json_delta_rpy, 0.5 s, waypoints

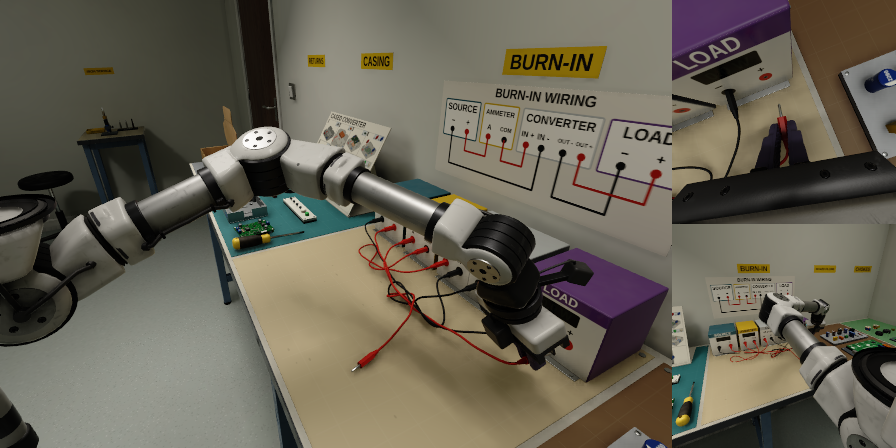R 769 -433 59, 41 -19 -89, -40 -92 1, 11. Base. Camera 307 -539 466, 58 69 -43, 76 -65 -2

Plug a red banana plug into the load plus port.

{"arm": {"position": {"x": 23.2, "y": -6.1, "z": -9.4}, "rotation": {"roll": -0.1, "pitch": -0.1, "yaw": 8.5}, "grip": 0.00}, "base": {"forward": -0.1, "left": 0.1, "turn_left": 0.0}}
